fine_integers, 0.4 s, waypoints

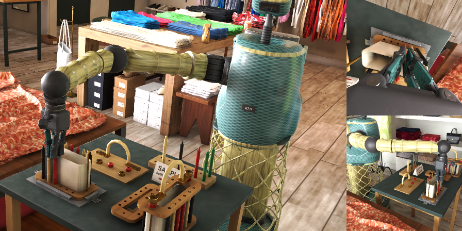R 957 -484 142, 0 0 -100, -20 -98 0, 5. Base. Camera 2037 277 801, -88 -30 -36, -36 93 10
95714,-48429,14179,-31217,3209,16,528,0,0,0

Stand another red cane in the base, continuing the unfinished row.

95672,-48438,14190,-31217,3209,-2,2028,3,2,0
